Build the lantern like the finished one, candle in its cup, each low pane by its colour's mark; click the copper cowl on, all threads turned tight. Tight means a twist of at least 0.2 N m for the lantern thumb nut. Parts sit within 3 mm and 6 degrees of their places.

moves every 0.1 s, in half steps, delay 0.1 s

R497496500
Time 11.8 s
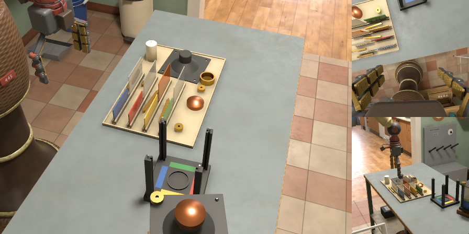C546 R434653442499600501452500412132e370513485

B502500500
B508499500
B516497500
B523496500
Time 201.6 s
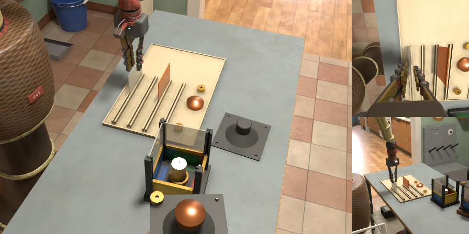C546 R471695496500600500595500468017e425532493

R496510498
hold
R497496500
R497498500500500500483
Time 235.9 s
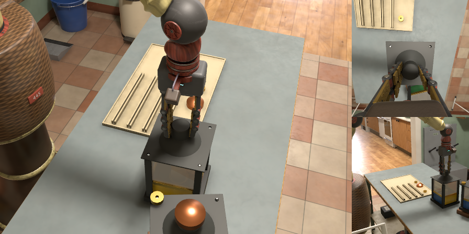C546 R506662399500600500598500479042e428538447

R497498500
R497504500
R497508500
R497508500500500500514
hold
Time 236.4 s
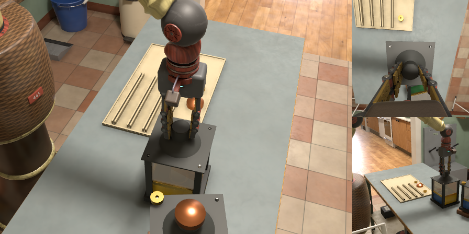C546 R506664399500600500598500479042e429539447

hold
hold
R496498501
hold
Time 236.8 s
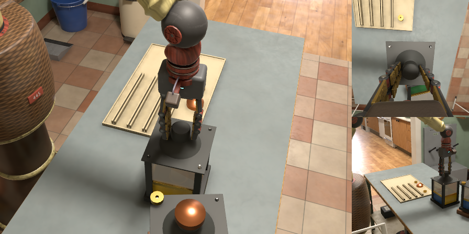C546 R506664399500600500598500479056e429539447

hold
hold
R497480500
R497464500
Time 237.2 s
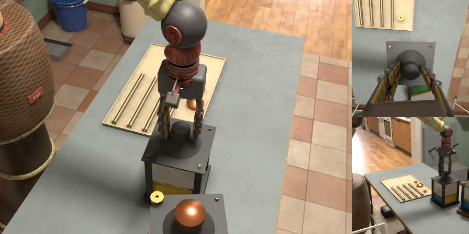C546 R506663399500600500598500479056e429538447

R497460500
R496466501500498500500
R497466503500492500500
R499464508500486500484
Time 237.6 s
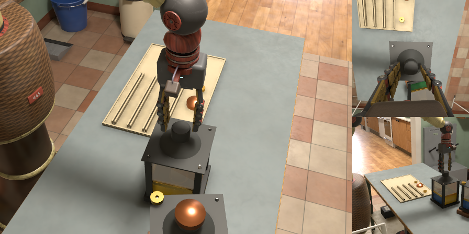C546 R506656400500600500598500482056e427535448

R498466523500478500500
R497472537500472500500
R497492558500470500500
R498514578500470500500
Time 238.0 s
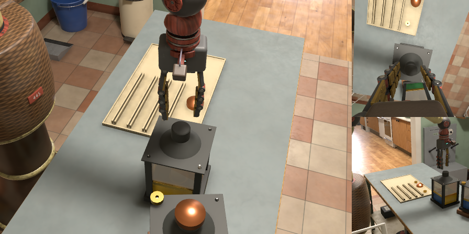C546 R506651405500600500600500498055e425532452

R500532589500466500500
R501536594500464500500
R498544593501464502500
R499546585500464500500
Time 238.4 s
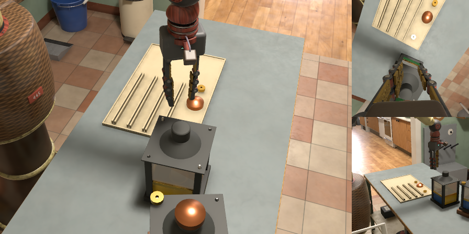C546 R506658425500600499597500524040e425530460

R497554574502464499500
R496562564502464499500
R497570552503464500500
R499576543500464500500
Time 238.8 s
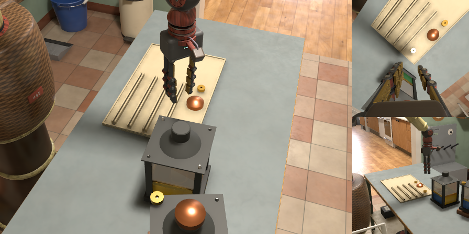C546 R506674442500600500585500552040e431534466

R499584530500462500500
R497588521502464499500
R496582511502468499500
R495572504500472497500
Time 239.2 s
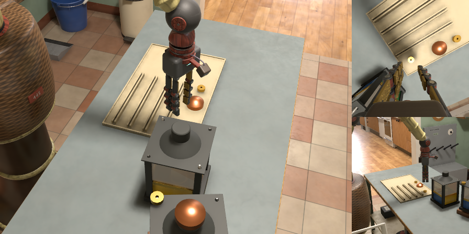C546 R507693447499600500569501573040e439545467

R497554500500480497500
R496536498500488500500
R499514498500494500500
hold
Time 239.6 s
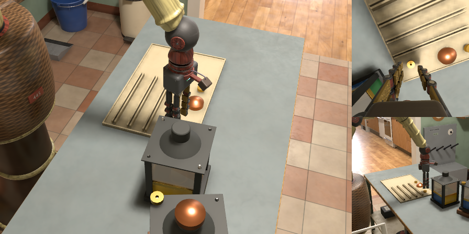C546 R506702447499600500560500580040e443550465

hold
hold
R496510501
R497524503
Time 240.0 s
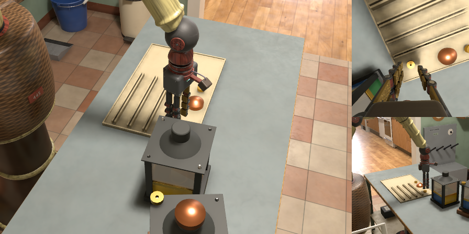C546 R506703447500600500560500580040e443551465

R497534503
R497536503
R496532501
R497522500
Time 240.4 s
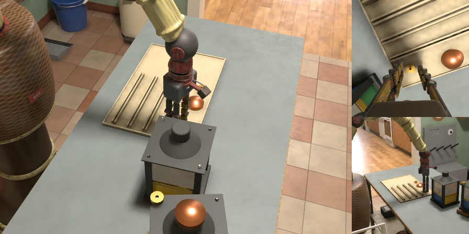C546 R506711448499600500560500580040e446556465

R497510500
Re512504498
hold
R497496500499500498460
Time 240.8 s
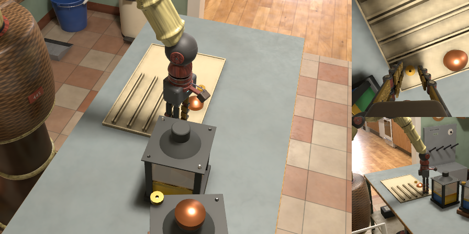C546 R506713448500600500560500580040e447557465

hold
hold
hold
hold
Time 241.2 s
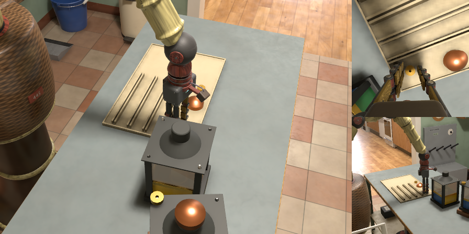C546 R506713448500600500560500580034e447557465

hold
hold
hold
hold
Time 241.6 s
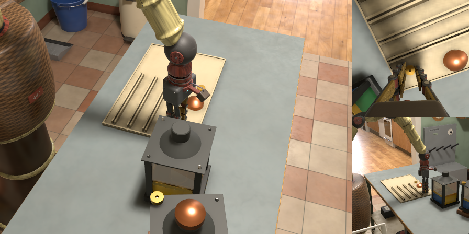C546 R506713448500600500560500580024e447557465

hold
hold
hold
R497486500
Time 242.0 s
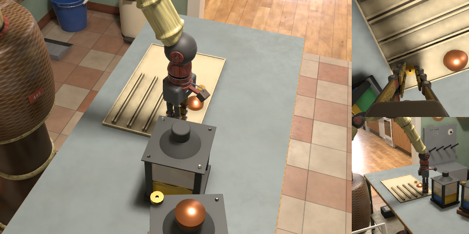C546 R506713448500600500560500580024e447557465

R497476500
R497460497
R496446495
R494426490
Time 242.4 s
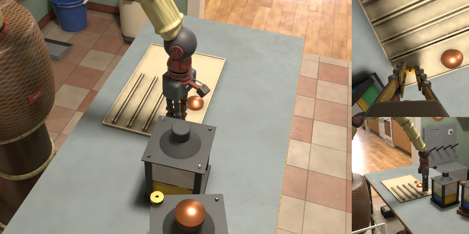C546 R506705447500600500560500580024e444552465

R490412485501502502500
R488402474501506502500
R483402462501508502500
R481404450500508500500
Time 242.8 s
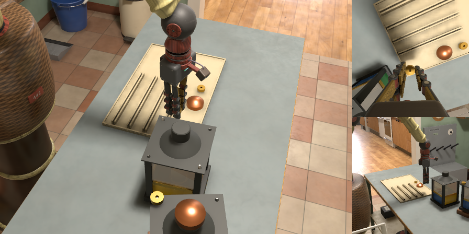C546 R504686442500600500563500578024e435539465

R478410443500508500500
R474416436501510502500
R473420431500512503500
R475430437498510501500
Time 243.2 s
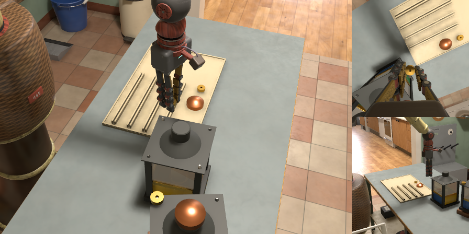C546 R499668429500600501569500573024e425530461

R480442446498508501500
R482464457500508500500
R486488465500506500500
R490510479
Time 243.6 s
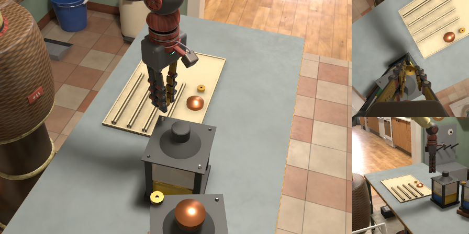C546 R496661419500600501573500569024e421528458

R494520490
R495514497
R497502500499502498500
hold
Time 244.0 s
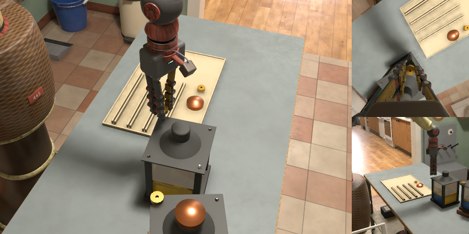C546 R496664418500600500573500568024e422529457

R496496501500500500500
hold
R497500500
R496508498
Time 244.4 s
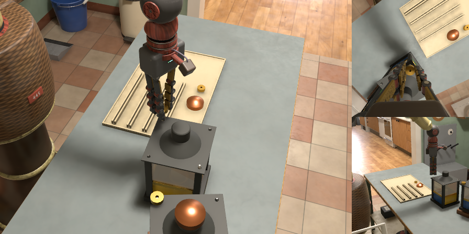C546 R496664418500600500573500568024e422529457

R494518500
R494520500
R497516500
R499512498
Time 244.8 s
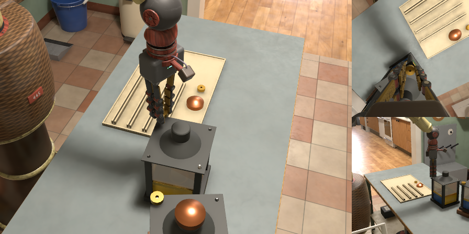C546 R495668418500600500573500568024e423531456

R499512498
R497508500
hold
hold
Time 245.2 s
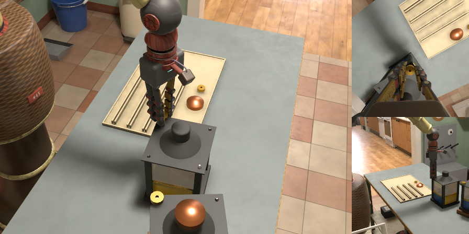C546 R495670418500600500573500568024e424532456

R498502501500546500500
R498502501502592499500
R497502500502608499500
R498502501502610499500
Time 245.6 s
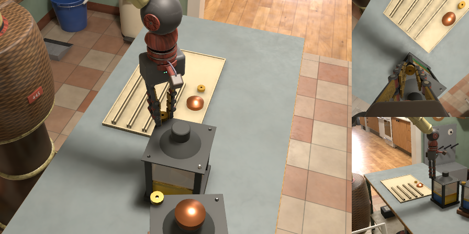C546 R496670418500600500598500522024e424532456

R497502503502612499500
R497502503502612499500
R497502503502610499500
R497500503502610499500
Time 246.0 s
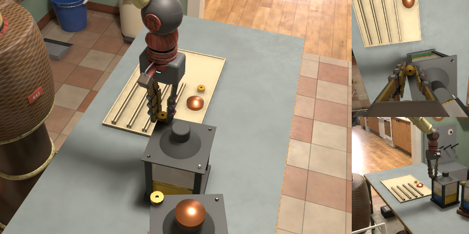C546 R496670418499600499583500444024e424532456

R497500503502610499500
R497500503500610497500
R497500503500612497500
R498500504502612499500
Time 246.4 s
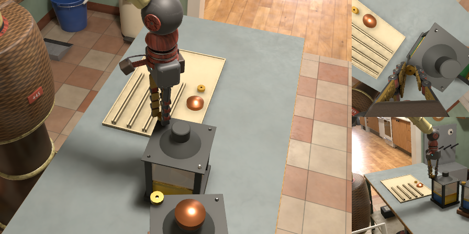C546 R495670418499600500525500403024e424532456

R498500504502610499500
R498500504500610497500
R500500503500612497500
R500500503502612499500
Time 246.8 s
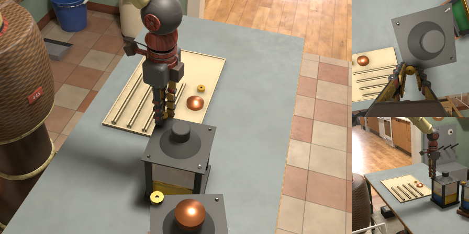C546 R495670418499600499446499416024e424532456

R500500503502610499500
R500500503502610496500
R500500503502610496500
R500500503502612499500
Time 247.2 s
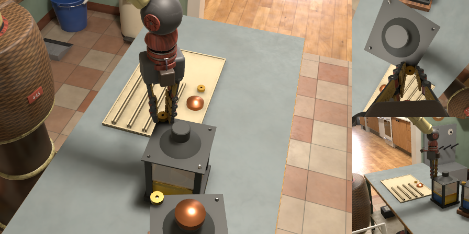C546 R495670418499600500400499492024e424532456

R500500503502612499500
R500500503500610497500
R500500500500610497500
R500500500502610496500
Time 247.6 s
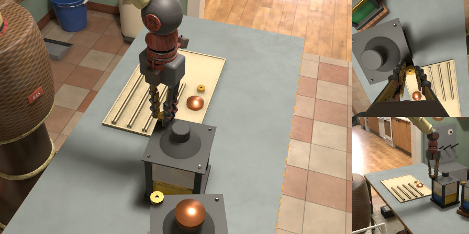C546 R495670418499600500426499567024e424532456

R500500500500612497500
R500500500500612497500
R498500501500610497500
R498500501502602499512
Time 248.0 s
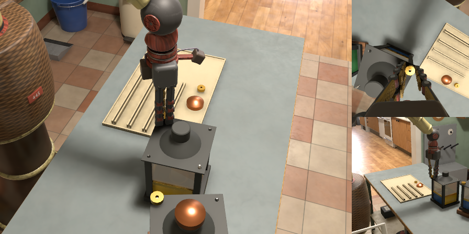C546 R495670418500600500499500600024e424532456

R498500501502566499500
R498500501499526498500
hold
R497496500
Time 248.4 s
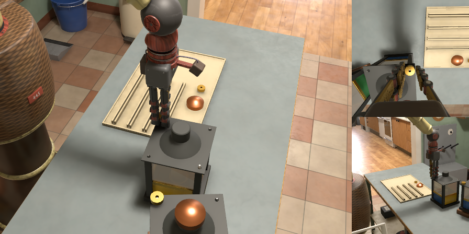C546 R496671418500600500528500596032e424533456

hold
hold
hold
R497496500500454500500
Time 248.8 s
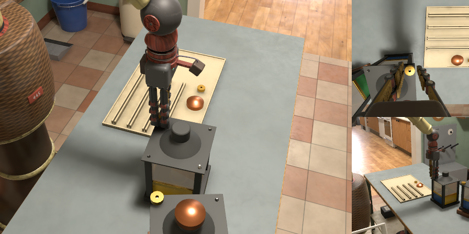C546 R496671418500600500528500596036e424532456

R497496500500410500500
R497496500500394500500
R496496498500394500500
R496496498500392500500
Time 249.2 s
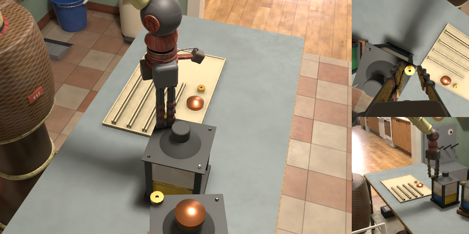C546 R496670418500600500466500594036e424532456

R497498500498392501500
R497498500498392501500
R497496500500392500500
R499496498500392500500
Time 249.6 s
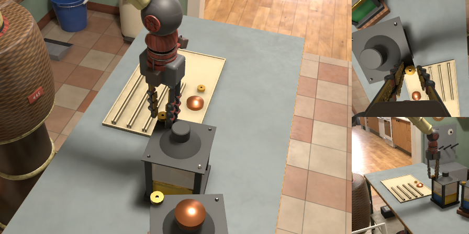C546 R496671418500600500405500531036e424532456

R497496500500392500500
R497498500500394500500
R496498498500394500500
R496496498500392500500
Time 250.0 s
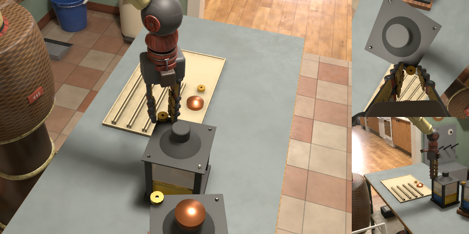C546 R496671418500600500407500462036e424533456

R497496500499392498500
R497496500499392498500
R497496500498392501500
R499496498498392501500
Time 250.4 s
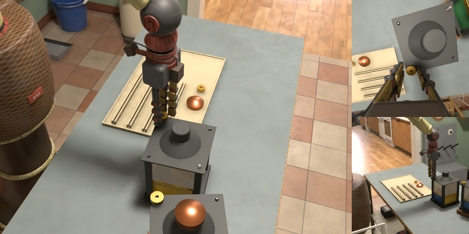C546 R495670418500600500473500404036e424533456

R499498498500392500500
R497498500500394500500
R496496498499394498500
R496496501499392498500
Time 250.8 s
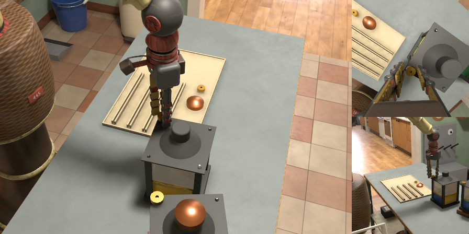C546 R496671418500600500551500414036e424533456

R496496501498392501500
R497496500498392501500
R499496498500392500500
R499498498500392500500
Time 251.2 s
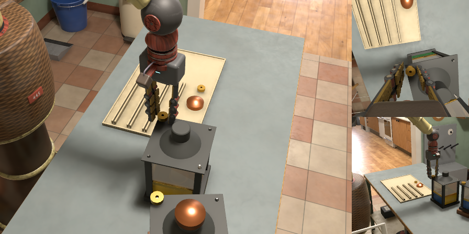C546 R496670418500600500597500477036e424533456

R496498498499400498500
R497496500499438498500
R497496500500478500500
R497496500
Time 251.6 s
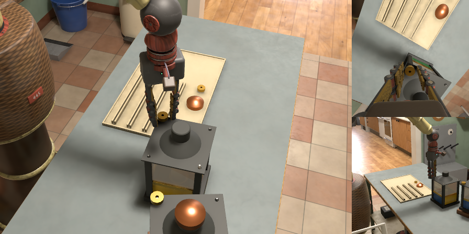C546 R496670418500600500597500525036e424533456

R497498500500500500464
hold
hold
hold
R496496498
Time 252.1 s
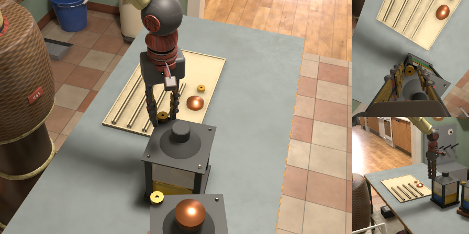C546 R496671418500600500597500525034e424533456

hold
hold
hold
hold
